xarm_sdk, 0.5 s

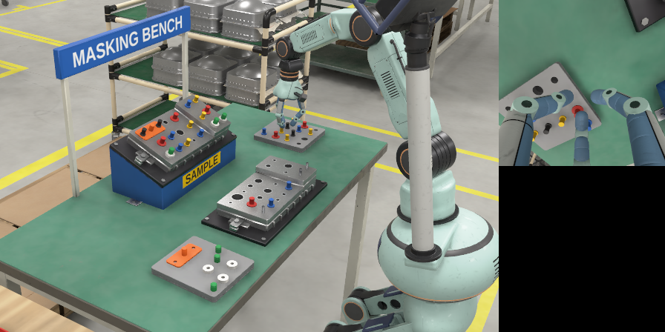R 462 -161 108, -1 1 -100, 88 47 0, 26, tips 0 -21 146, 18 11 147, -18 10 147. Base. Camera -379 1573 949, 43 -77 -46, -86 -51 4
arm.set_servo_cartesian([462.4, -161.4, 107.6, 180.0, -1.0, 117.8])
arm.set_gripper_position(157)
arm.move_thumb(0.0, -20.9, 146.3)
arm.move_index(18.5, 11.0, 146.5)
arm.move_middle(-18.3, 10.3, 146.7)
base.move(0.0, 0.0, 0.0)

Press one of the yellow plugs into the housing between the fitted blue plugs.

arm.set_servo_cartesian([475.3, -207.5, 67.5, 180.1, -0.1, 112.6])
arm.move_thumb(0.0, -20.3, 146.3)
arm.move_index(18.5, 11.1, 146.5)
arm.move_middle(-17.7, 9.9, 146.7)
base.move(-0.1, 0.2, 0.0)
